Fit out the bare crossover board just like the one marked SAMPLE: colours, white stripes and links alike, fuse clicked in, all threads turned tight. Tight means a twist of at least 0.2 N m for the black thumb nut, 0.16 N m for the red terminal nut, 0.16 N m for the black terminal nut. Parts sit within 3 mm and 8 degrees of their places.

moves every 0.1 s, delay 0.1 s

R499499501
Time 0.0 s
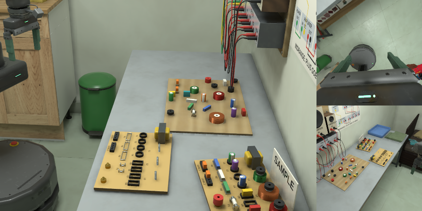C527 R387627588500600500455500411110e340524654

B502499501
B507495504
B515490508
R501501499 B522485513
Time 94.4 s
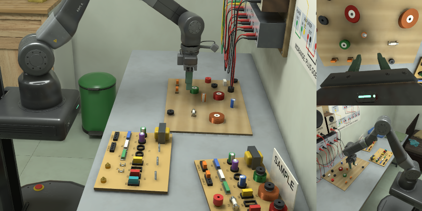C527 R530665615500600499499499400049e462544611

R516509547501499500500
R512516536
R506519520
R502517507
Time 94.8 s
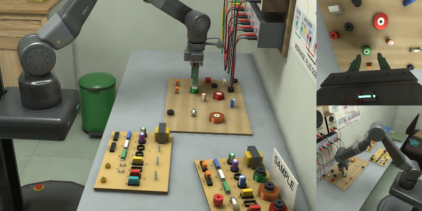C527 R536671631499600499500499400049e467552620

R500510501
hold
hold
hold
hold
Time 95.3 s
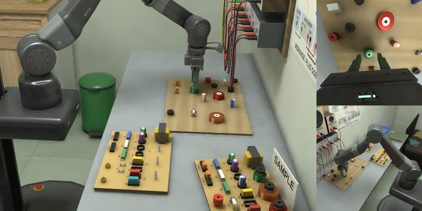C527 R536674632500600500500500400049e468553621

hold
R499499498
R499499497
R499499498
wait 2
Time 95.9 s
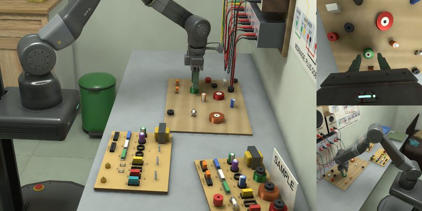C527 R536674631500600500500500400049e468553620

R499505500
R499511500
R499513500
R499512500500500499500
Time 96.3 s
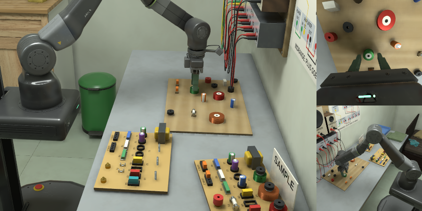C527 R536677631499600500500500400049e470555621

R499509499
R499506499
hold
hold
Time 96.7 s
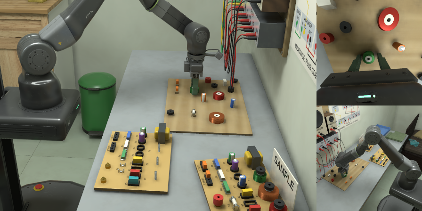C527 R536681631500600500500500400049e471556622

R499499499500500500479
hold
hold
hold
hold
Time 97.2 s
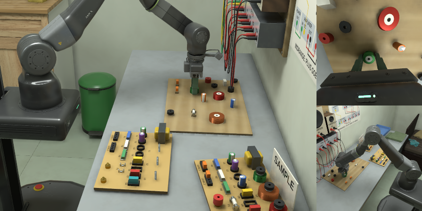C527 R536681631500600500500500400034e471556622

hold
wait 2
R499492500
R499483500
R499474499
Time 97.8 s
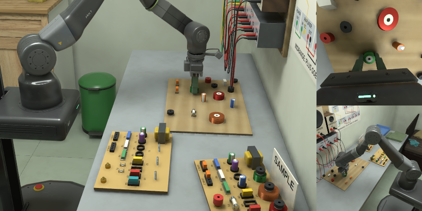C527 R536677631500600500500500400034e469555621

R498470496
R494469483
R489472466
R485482451
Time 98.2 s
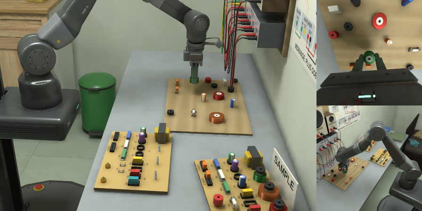C527 R533664622500600500500500400034e463547615

R482492444500501500500
R480498440
R479499439
R479499439
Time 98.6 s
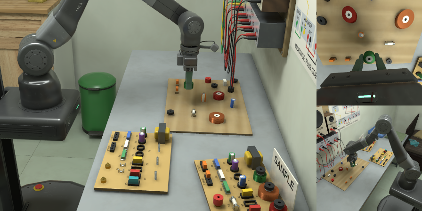C527 R526664599500600500499500400034e459540603

R480499439499501500500
R480499439
R480499440
R480499440500501500500
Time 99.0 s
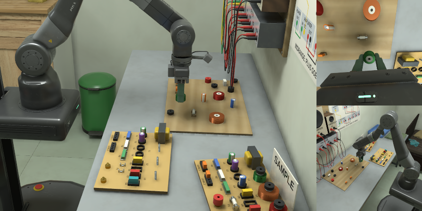C527 R516663570500600500498500400034e456537590

R480500439
R480500439
R480499440
R481499440
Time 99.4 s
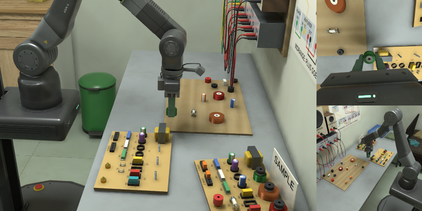C527 R509664548500600501497501400034e453537577

R481501442499501500500
R483507449
R487514459
R493517475
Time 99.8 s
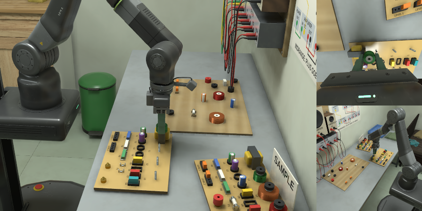C527 R502667526500600501497501400034e453539565

R496516489
R498509498
hold
hold
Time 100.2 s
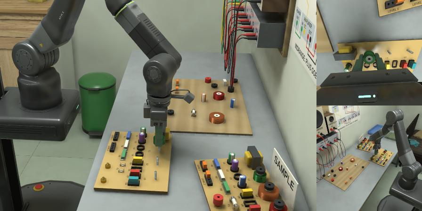C527 R501672523500600500497500400034e456542562

hold
hold
hold
R500499502
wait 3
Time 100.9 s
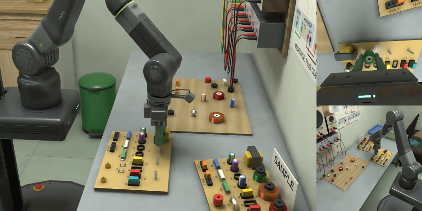C527 R501672523500600500497500400034e456542562

R499500501
R499502501
R499503500
R499505500
R499508501
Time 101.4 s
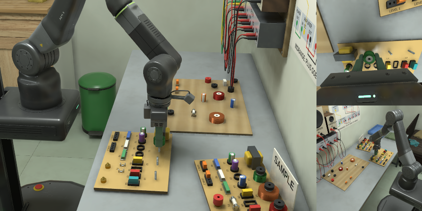C527 R501673523500600500497500400034e457543562

R499511501
R499512501
R499511500
R499507501
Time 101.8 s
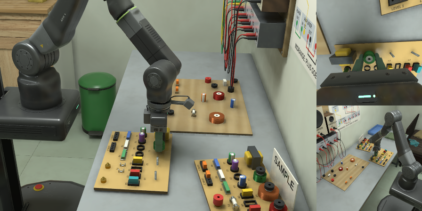C527 R501678523500600500497500400034e460545560

R499504501
R499502501
hold
hold
R499501501500500500510
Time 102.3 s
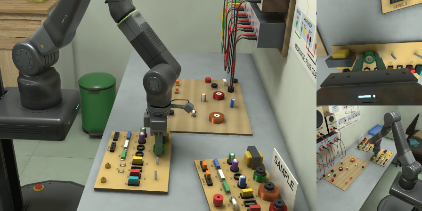C527 R501680523500600500497500400034e460546560

hold
hold
hold
hold
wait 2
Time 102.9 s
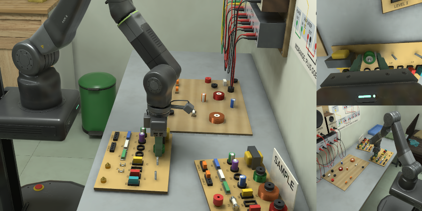C527 R501680523500600500497500400044e460546560

hold
R500489500
R500478501
R502470503
R507469508500500500523
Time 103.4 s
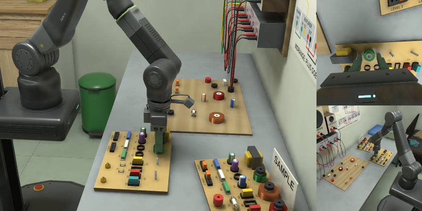C527 R501672523500600500497500400044e456542562

R518475520
R529483532
R538491540
R541497543500499500500
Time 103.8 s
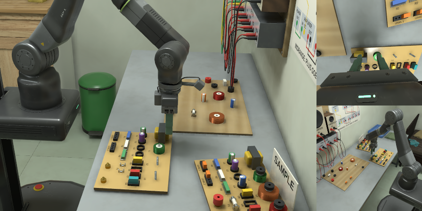C527 R513665535500600500497500400063e457541570

R542500544
R541500544501499500500
R541499544501499500500
R541499543
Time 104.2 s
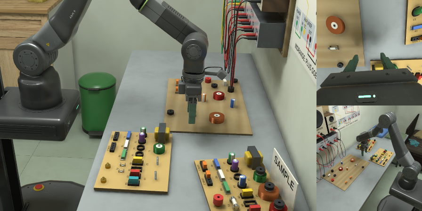C527 R531665554499600500498500400067e466546580

R541501543500499499500
R539503540
R532510534500499500500
R523517525
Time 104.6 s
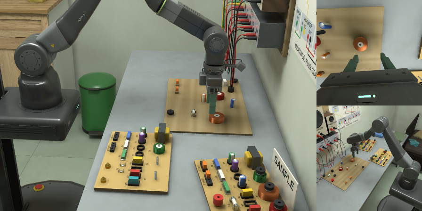C527 R548667571499600500499500400067e475554589

R513519514
R505516505
R500509500
hold
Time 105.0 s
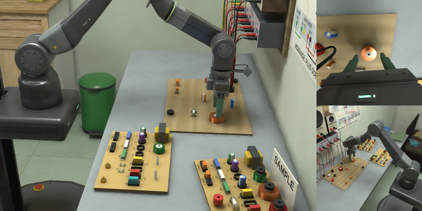C527 R551674574499600500500500400067e479559591

hold
hold
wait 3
R499499499
hold
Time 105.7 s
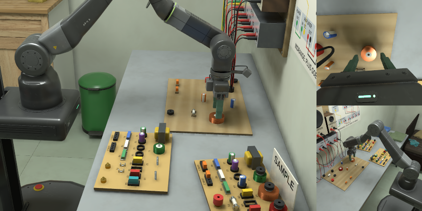C527 R551674574500600500500500400067e479559590

hold
hold
R499505501
R499511501500499500500
R499513501
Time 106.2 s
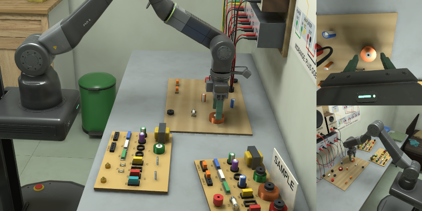C527 R551677574500600500500500400067e480560590

R499512500
R499509500
R500506500
hold
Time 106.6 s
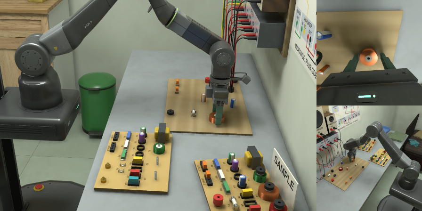C527 R551681574499600500501500400067e482562590

R499501500
R499500500500500499479
hold
hold
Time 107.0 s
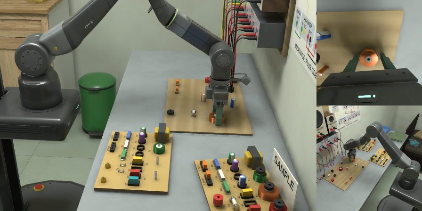C527 R551681574500600500501500400067e482562590

R499499500
hold
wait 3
R499491500
R499482500
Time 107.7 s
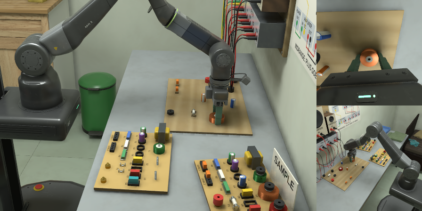C527 R551681574500600500501500400053e482562591

R499473500
R497469497
R489469486
R479473472
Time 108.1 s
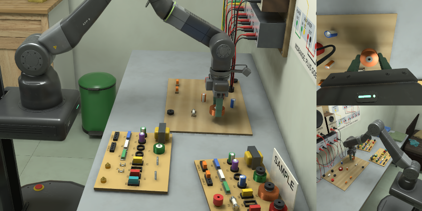C527 R551670573500600500501500400053e476555589

R470482460
R464491453500499501500
R462497450
R462499450
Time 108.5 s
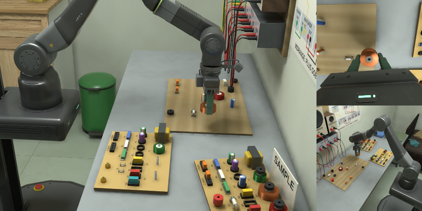C527 R537664556500600500501500400053e468547579

R462499450500499500500
R462498449
R461499449
R462499450
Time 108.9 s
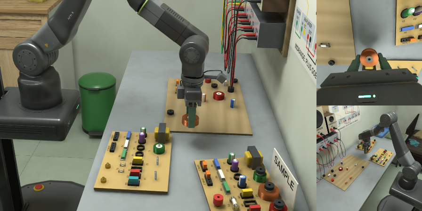C527 R521664534500600501502501400053e460544568

R462499451500499500500
R463500452
R468507458
R475513467
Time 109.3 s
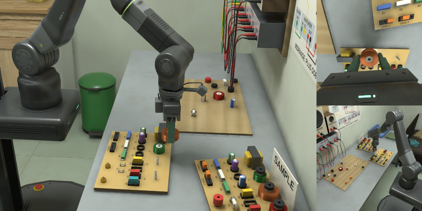C527 R505664513500600501503501400053e454543557

R485516480499499501500
R492515492
R497509499499500500500
hold
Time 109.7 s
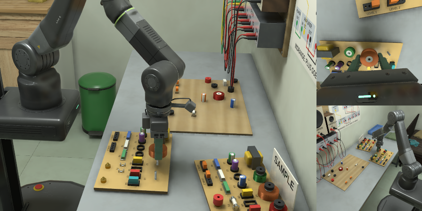C527 R500671505499600501504501400053e456546552

hold
R500498501
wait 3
R500498502
hold
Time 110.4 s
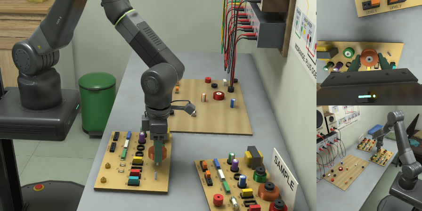C527 R500672505500600500504500400053e456546552

hold
hold
R499500500
R498501500
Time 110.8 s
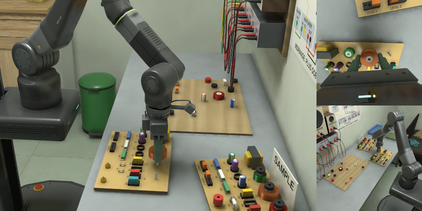C527 R500672506500600500504500400053e456546552

R498502501
R499504501
R500508501
R499510501
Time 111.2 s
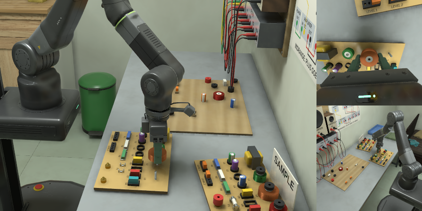C527 R500675505500600500504500400053e457548551

R499511501
R499510501
R499507501
R500504501
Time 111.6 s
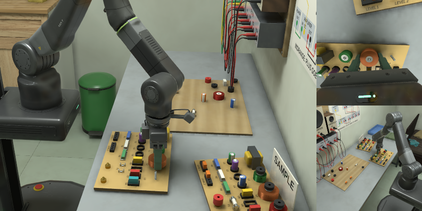C527 R500680506500600500504500400053e459550550

hold
R499500500
hold
R499500501
R499501501500500500510
hold
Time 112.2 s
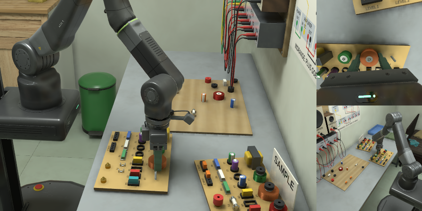C527 R500680505500600500504500400053e460550550

hold
hold
hold
hold
R499488501
